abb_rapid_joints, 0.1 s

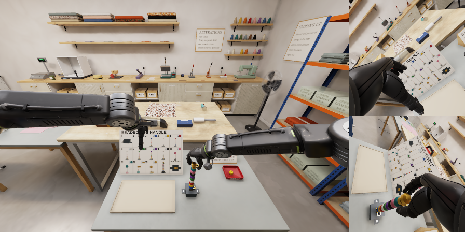R joints 110 42 -129 112 74 -29 34, 503 -107 249, -2 -3 -100, 70 72 -3, 32, tips 13 17 105, 20 62 106, 5 62 105, -8 34 53, -18 34 48. L joints 127 40 -114 118 78 -69 81, 501 112 424, 0 0 -100, -100 0 0, 81, tips 13 10 103, 18 -89 104, 3 -90 105, -11 -90 102, -24 -88 86. Torso joints 822. Base. Camera 144 -3 737, 86 -2 -51, -2 -100 0
T_ROB_R: MoveAbsJ [110.1,41.5,-129.3,111.9,73.6,-29.2,34.0], vmax, fine, tool0;
T_ROB_R: g_MoveTo 32.3;
T_ROB_R: Set_thumb [12.8,16.7,104.7];
T_ROB_R: Set_index [19.6,61.5,105.6];
T_ROB_R: Set_middle [5.5,61.7,105.1];
T_ROB_R: Set_ring [-8.4,33.8,53.0];
T_ROB_R: Set_little [-18.5,33.8,48.3];
T_ROB_L: MoveAbsJ [127.2,40.0,-113.7,118.4,78.3,-69.3,80.6], vmax, fine, tool0;
T_ROB_L: g_MoveTo 80.6;
T_ROB_L: Set_thumb [12.7,10.4,103.3];
T_ROB_L: Set_index [17.7,-89.1,104.2];
T_ROB_L: Set_middle [3.4,-89.6,105.2];
T_ROB_L: Set_ring [-10.5,-90.1,102.1];
T_ROB_L: Set_little [-23.6,-87.9,85.7];
Set_torso [822.1];
Set_base [0.0,0.0,0.0];

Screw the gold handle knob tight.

T_ROB_R: MoveAbsJ [100.7,44.6,-117.5,102.2,109.2,-34.3,-25.5], vmax, fine, tool0;
T_ROB_R: g_MoveTo 32.2;
T_ROB_R: Set_thumb [12.9,16.3,104.7];
T_ROB_R: Set_middle [5.5,61.7,105.0];
T_ROB_R: Set_ring [-8.4,33.8,54.2];
T_ROB_R: Set_little [-18.0,33.8,48.1];
T_ROB_L: MoveAbsJ [127.1,39.9,-113.8,118.4,78.2,-69.3,80.7], vmax, fine, tool0;
Set_base [0.2,0.0,0.0];
